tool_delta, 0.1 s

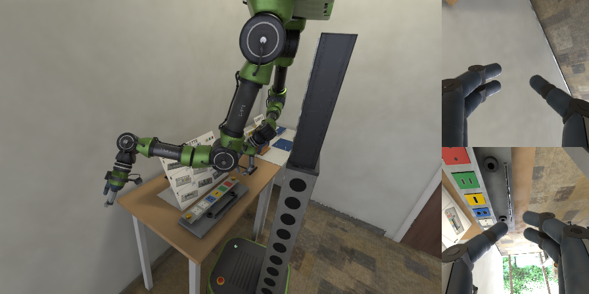R 142 580 873, -23 86 -46, 84 -6 -53, 18, tips 0 -18 145, 12 17 147, -12 17 147. L -398 561 613, -49 87 4, 28 20 -94, 34, tips 0 26 146, 12 -25 147, -12 -25 146. Base. Camera 1568, 3 46 89, 100 -6 0

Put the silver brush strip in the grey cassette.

done
